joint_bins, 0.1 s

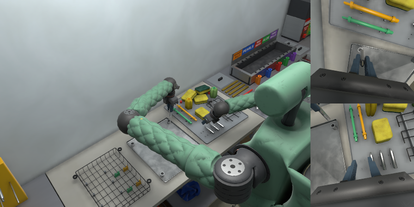R joints 46 57 -72 132 29 -81 75, 620 -219 914, 51 0 -86, -2 -100 -1, 34. L joints 84 12 -102 77 87 -75 -23, 841 -110 932, 0 0 -100, -100 -1 0, 15. Torso joints 787. Base. Camera -216 740 2171, 62 -43 -66, -61 -79 -6

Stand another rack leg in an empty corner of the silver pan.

132 127 130 119 159 120 118 78 127 128 128 127 127 129 127 0 128 128 128 128
